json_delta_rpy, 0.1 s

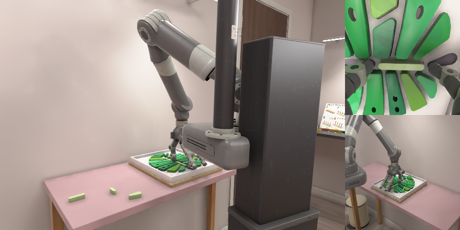R 434 27 901, -2 0 -100, -97 -25 2, 90, tips 0 -60 175, 30 126 155, 0 54 179, -30 126 156. Base. Camera -535 515 1259, 91 -41 -12, -41 -91 1

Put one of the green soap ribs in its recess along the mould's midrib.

{"arm": {"grip": 0.42, "thumb": {"thumb_x": 0.0, "thumb_y": 6.2, "thumb_z": 0.4}, "middle": {"middle_x": 0.0, "middle_y": -2.0, "middle_z": 0.3}}}
